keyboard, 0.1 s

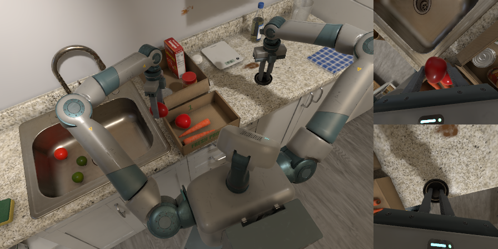R 300 836 866, 0 100 0, 100 0 9, 22. L -193 822 686, -4 98 -21, 15 22 97, 69. Base. Camera 1113, -7 81 59, 100 8 0

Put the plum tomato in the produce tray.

R> x22 L> d23 r2 w4 q1 x2
